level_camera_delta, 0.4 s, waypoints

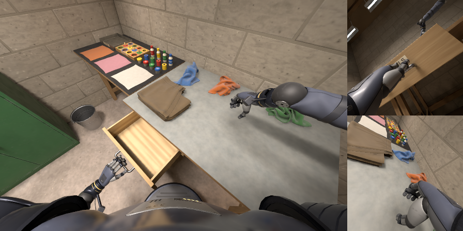R 301 427 353, 0 100 0, -17 0 98, 50, tips 15 14 124, 21 79 125, 4 79 126, -12 80 122, -27 82 109. L -280 718 175, 58 50 64, -34 87 -37, 0, tips 64 -95 80, 23 -82 106, 5 -84 111, -13 -80 107, -31 -99 105. Base. Head 0 53. Camera 1365, 0 80 61, 100 0 0

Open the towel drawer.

R499500500500500500501t500500500i500500500r500500500l500500500 L491501489500499498500i500502499m500500501r500501499l501505502 B500500500 E500500
